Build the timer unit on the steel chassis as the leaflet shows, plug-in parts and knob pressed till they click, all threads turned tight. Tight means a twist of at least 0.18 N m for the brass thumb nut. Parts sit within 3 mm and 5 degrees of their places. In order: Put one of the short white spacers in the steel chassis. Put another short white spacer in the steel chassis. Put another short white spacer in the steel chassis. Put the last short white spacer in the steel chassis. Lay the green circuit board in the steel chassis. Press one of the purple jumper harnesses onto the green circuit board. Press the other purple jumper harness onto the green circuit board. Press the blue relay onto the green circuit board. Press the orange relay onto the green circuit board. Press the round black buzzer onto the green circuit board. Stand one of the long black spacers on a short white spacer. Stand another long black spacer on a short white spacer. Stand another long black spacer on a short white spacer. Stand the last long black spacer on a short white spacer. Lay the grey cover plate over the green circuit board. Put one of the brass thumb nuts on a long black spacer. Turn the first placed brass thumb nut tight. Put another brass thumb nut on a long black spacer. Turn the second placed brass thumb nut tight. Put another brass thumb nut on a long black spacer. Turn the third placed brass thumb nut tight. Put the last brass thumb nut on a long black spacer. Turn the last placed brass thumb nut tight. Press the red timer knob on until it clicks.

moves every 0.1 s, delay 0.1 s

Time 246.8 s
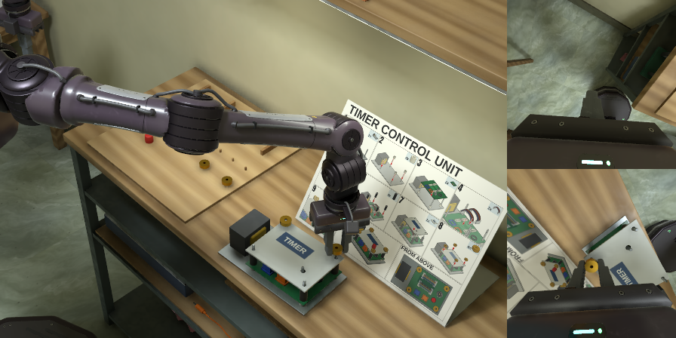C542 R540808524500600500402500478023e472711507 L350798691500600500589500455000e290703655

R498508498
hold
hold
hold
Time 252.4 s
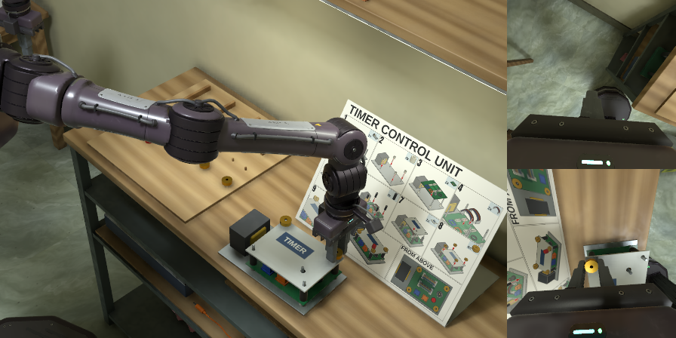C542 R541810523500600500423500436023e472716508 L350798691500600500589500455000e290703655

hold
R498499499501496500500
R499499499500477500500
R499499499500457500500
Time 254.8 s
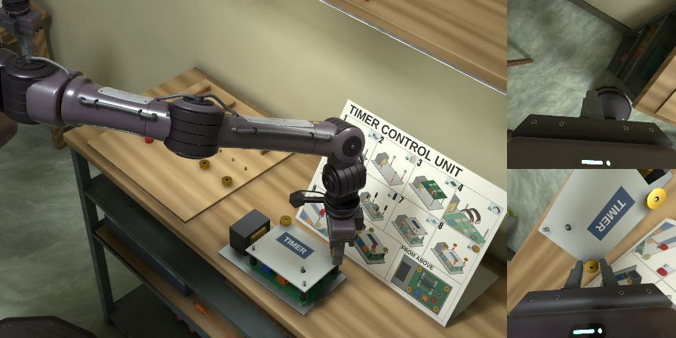C542 R540811523499600501477499597032e472714508 L350798691500600500589500455000e290703655

R498499500500446499500
R498498500500447499500e502496502
R498498499500447500500
R498498500500446500500
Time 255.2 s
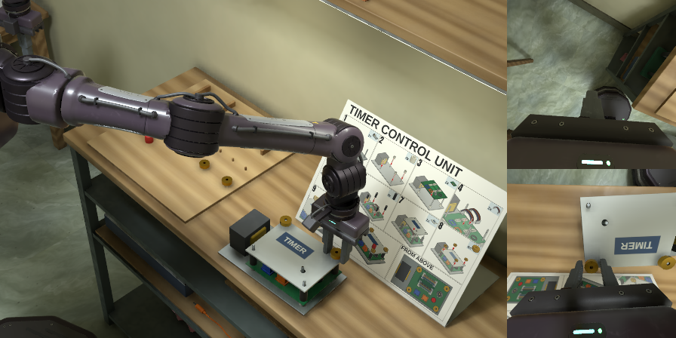C542 R540810524500600500413499549032e472713509 L350798691500600500589500455000e290703655

R498499500500446500500
R498499500501450500468
R498499500501467499500
R498498499500485499500
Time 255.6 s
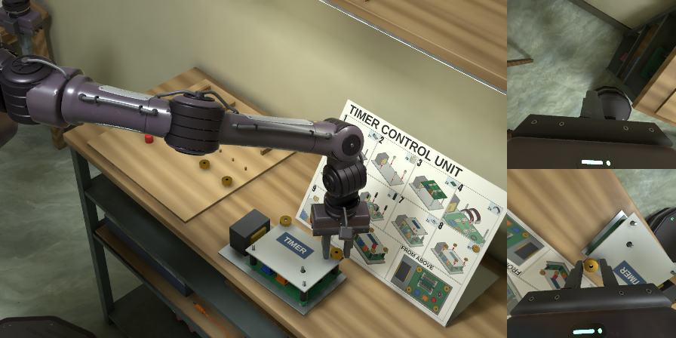C542 R540811524499600501401500486032e472713509 L350799691500600500589500455000e290703655

R498498499500495500500
hold
hold
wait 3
R498498499500523501500
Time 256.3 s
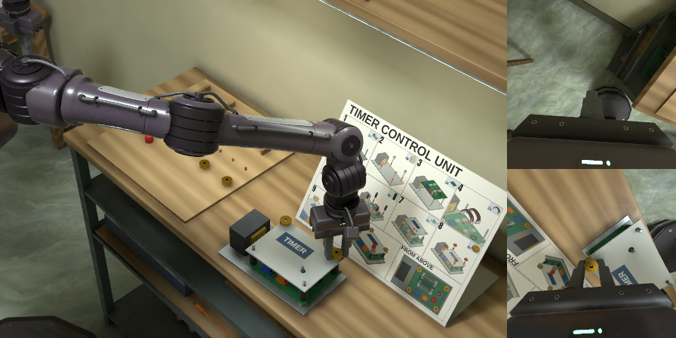C542 R540811524500600501403500478024e472713508 L350798691500600500589500455000e290703655

R498498499500546501500
R498498499500553501500
R498498499500554501500
R497498499500554501500
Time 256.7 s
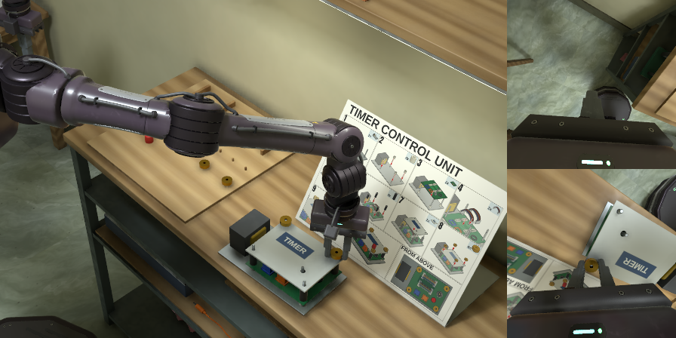C542 R541811524500600501405500532024e472713508 L350798691500600500589500455000e290703655

R497498499500554501500
R497498499500554501500
R497498499500554501500
R497498500500554501500
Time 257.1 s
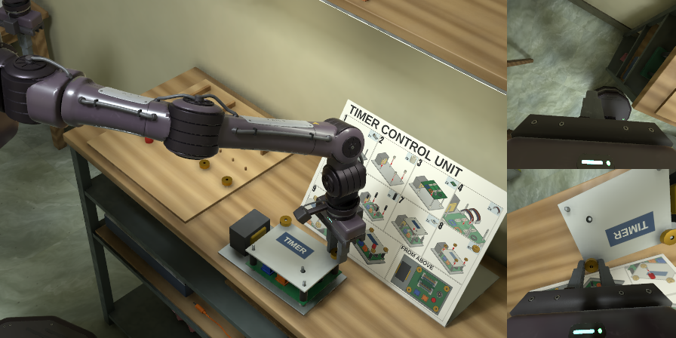C542 R541811524500600500470500595024e472714508 L350798691500600500589500455000e290703655

R497498500500554501500e502499507
R497498500501554501500
R497498500500554501500
R497498500500554501500
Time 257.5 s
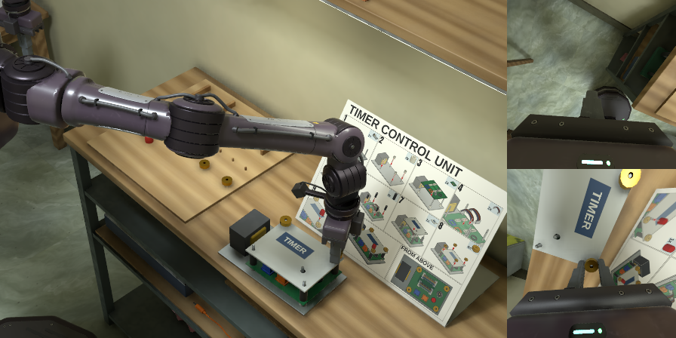C542 R541811523500600500541500591024e472714508 L350799691500600500589500455000e290704655

R497499500500554500500
R497498500500555500500
R497498500500554500500
R497498500500554500500
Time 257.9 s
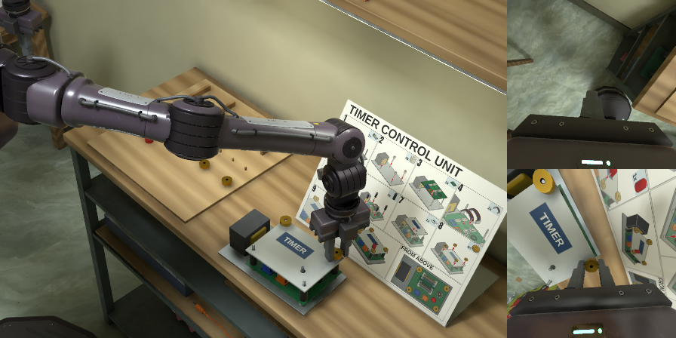C542 R541811523500600500598500521024e472715508 L350798691500600500589500455000e290704655

R498499500500554501500
R498499500500554501500
R498499501500554500500
R498499501500554500500
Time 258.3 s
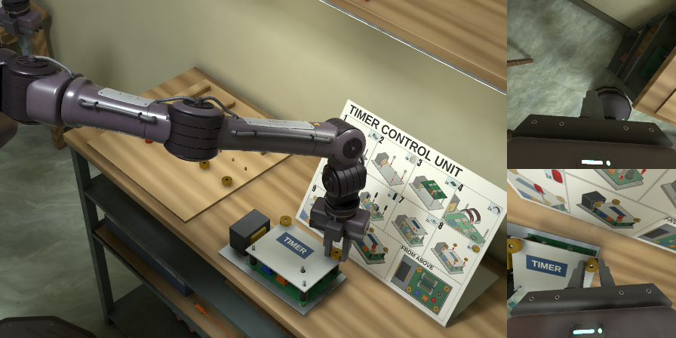C542 R540811523500600500581500442024e472716508 L349798691500600500589500455000e290704655

R498498500501554500500
R498498500501554500500
R498499500500554500500
R498499500500554500500e502500505
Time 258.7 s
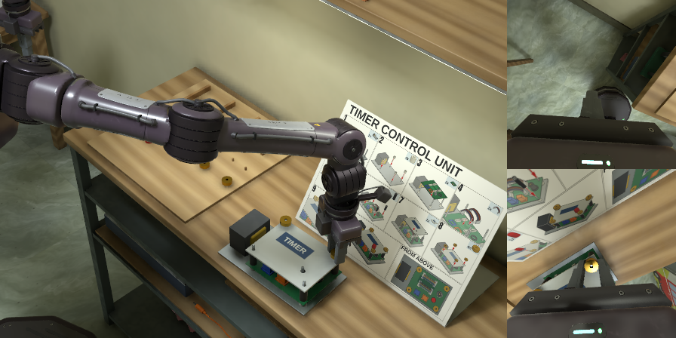C542 R540811523500600500512500401024e472716508 L350798691500600500589500455000e290704655

R498499500500554500500
R498499500500554500500
R498498500501550500510
R498498499501531500507
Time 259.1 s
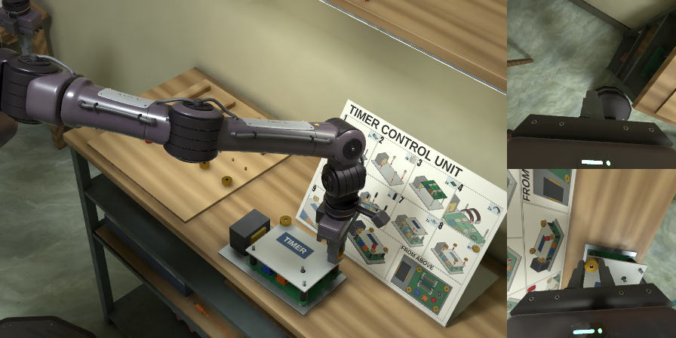C542 R540811524500600500435500424024e472716508 L350798691500600500589500455000e290703655

R498498499500511500500
hold
R498499500500496500500
R499499500501477500500
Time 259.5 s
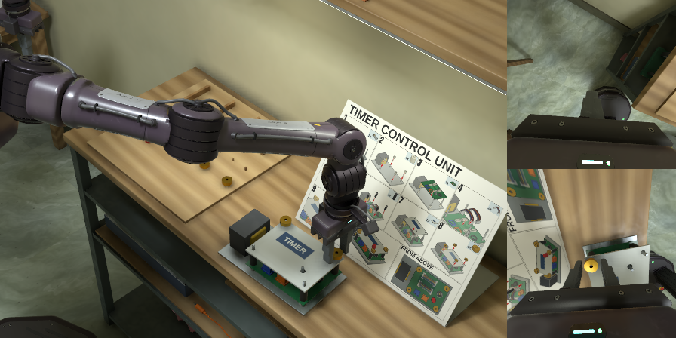C542 R540811524500600500423500437031e472716508 L350798691500600500589500455000e290703655

R499499500501457500500
R498499499500448500500
R497499499500446499500
R498499500500446499500
